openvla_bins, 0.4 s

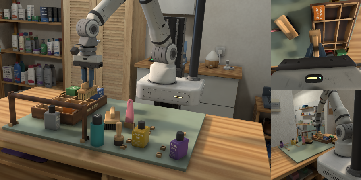R -196 -26 1136, -4 96 28, -94 -13 31, 17. Base. Camera 440, 5 -96 -27

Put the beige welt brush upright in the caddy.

115 148 128 127 131 129 30 128 128 128
